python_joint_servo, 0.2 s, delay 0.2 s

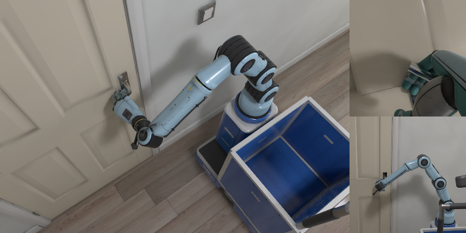R joints -89 23 6 98 -79 82 85, 504 600 924, 65 -42 -63, 74 51 43, 39, tips 17 27 148, 25 85 149, 5 83 148, -15 86 144, -33 88 130. Camera -151 809 2071, 37 -27 -89, -58 -82 1
arm.servo_j([-1.545, 0.405, 0.104, 1.717, -1.372, 1.428, 1.482])
arm.gripper.move(0.039)
arm.move_thumb(0.017, 0.027, 0.148)
arm.move_index(0.025, 0.085, 0.149)
arm.move_middle(0.005, 0.083, 0.148)
arm.move_ring(-0.015, 0.086, 0.144)
arm.move_little(-0.033, 0.088, 0.130)

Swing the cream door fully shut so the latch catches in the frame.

arm.servo_j([-1.522, 0.393, 0.120, 1.746, -1.414, 1.407, 1.506])
arm.gripper.move(0.036)
arm.move_thumb(0.018, 0.027, 0.148)
arm.move_index(0.024, 0.074, 0.148)
arm.move_middle(0.004, 0.087, 0.150)
